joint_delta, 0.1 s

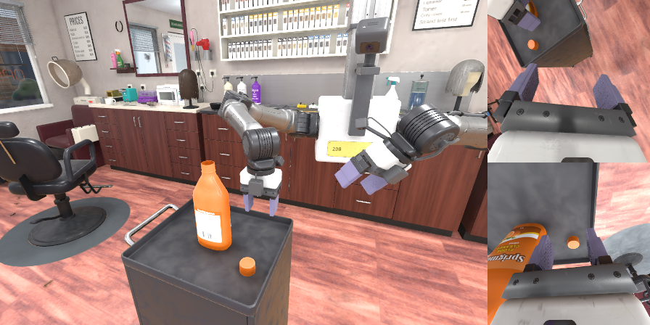R joints 116 39 -121 78 -67 81 -140, 613 -301 931, -1 0 -100, 14 99 0, 56. L joints 102 10 -88 62 128 -74 87, 600 -77 1016, -13 -60 -79, -61 68 -42, 94. Torso joints 243. Base. Camera 1157 -199 1272, -90 -24 -36, -25 97 -3

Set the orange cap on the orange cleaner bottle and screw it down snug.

R450433511358509506450500 L474519502514528573535500 B500500500
